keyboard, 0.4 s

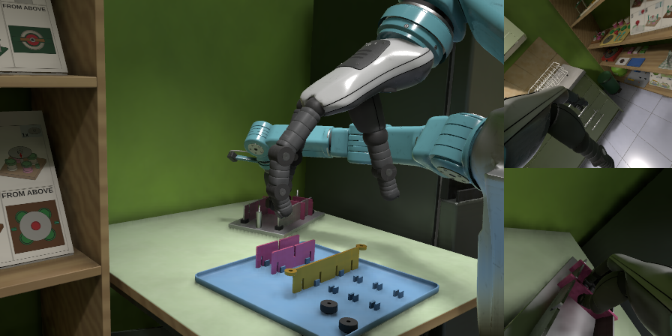R 81 352 1408, 8 100 6, 51 -9 85, 4, tips 14 36 124, 21 55 125, 4 55 125. L 78 106 462, 0 100 0, 91 0 42, 96, tips 15 12 123, 21 -106 124, 4 -106 125. Base. Camera 400, 1 18 98, 100 -3 0

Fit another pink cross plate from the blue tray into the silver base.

R> z8 thumb 0 -1 0 index 0 5 0 middle 0 4 0
